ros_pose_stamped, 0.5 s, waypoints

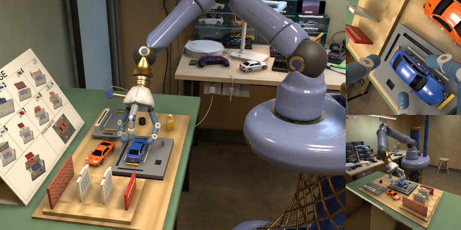R 560 18 77, 20 60 -77, -25 -73 -63, 71, tips 0 -44 147, 37 22 147, -37 21 147. Base. Camera 610 977 684, -14 -86 -49, -99 16 0
pose: {position: {x: 0.5598, y: 0.0180, z: 0.0767}, orientation: {x: -0.929, y: 0.155, z: -0.051, w: 0.333}}
gripper: {position: 0.0708}
thumb: {thumb_x: 0.0000, thumb_y: -0.0440, thumb_z: 0.1468}
index: {index_x: 0.0373, index_y: 0.0216, index_z: 0.1471}
middle: {middle_x: -0.0375, middle_y: 0.0214, middle_z: 0.1468}
base: {forward: 0.0000, left: 0.0000, turn_left: 0.000}

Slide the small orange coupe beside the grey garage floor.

pose: {position: {x: 0.6210, y: 0.0049, z: 0.1045}, orientation: {x: -0.992, y: 0.053, z: 0.017, w: 0.115}}
gripper: {position: 0.0776}
thumb: {thumb_x: 0.0000, thumb_y: -0.0468, thumb_z: 0.1468}
index: {index_x: 0.0406, index_y: 0.0234, index_z: 0.1470}
middle: {middle_x: -0.0404, middle_y: 0.0234, middle_z: 0.1468}
base: {forward: -0.0001, left: -0.0001, turn_left: 0.000}
